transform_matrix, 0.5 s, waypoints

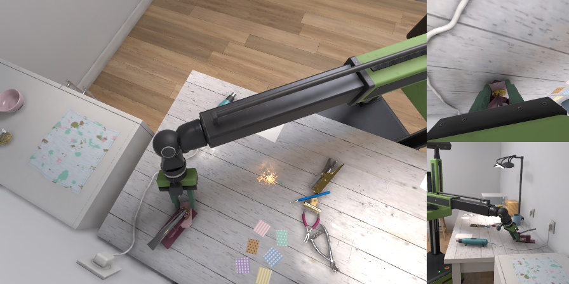R 986 108 22, 15 51 -85, -95 30 1, 40. Camera 858 192 743, -4 -33 -94, -94 33 -8
matrix: -0.261 -0.953 0.153 0.986 -0.806 0.303 0.509 0.108 -0.531 0.010 -0.847 0.022; gripper: 0.040

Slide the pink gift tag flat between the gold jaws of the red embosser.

matrix: -0.261 -0.953 0.154 0.986 -0.805 0.303 0.511 0.109 -0.533 0.009 -0.846 0.022; gripper: 0.055
